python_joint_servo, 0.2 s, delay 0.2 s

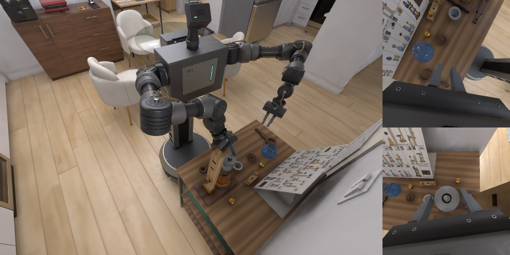R joints 108 20 -105 120 -70 -24 -11, 551 -93 252, 55 16 -82, 33 -94 4, 67. L joints 102 57 -102 124 -62 6 -92, 461 263 205, 11 -36 -93, -94 -33 1, 21. Torso joints 715. Base. Camera 795 -466 953, -54 34 -77, 52 86 2
right.servo_j([1.889, 0.346, -1.837, 2.103, -1.218, -0.427, -0.187])
right.gripper.move(0.067)
left.servo_j([1.774, 0.992, -1.788, 2.159, -1.087, 0.099, -1.613])
left.gripper.move(0.021)
torso.move(0.715)
base.move(0.000, 0.000, 0.000)

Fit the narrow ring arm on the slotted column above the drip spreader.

right.servo_j([1.914, 0.353, -1.826, 2.135, -1.234, -0.408, -0.157])
right.gripper.move(0.070)
left.servo_j([1.774, 0.992, -1.788, 2.161, -1.087, 0.099, -1.612])
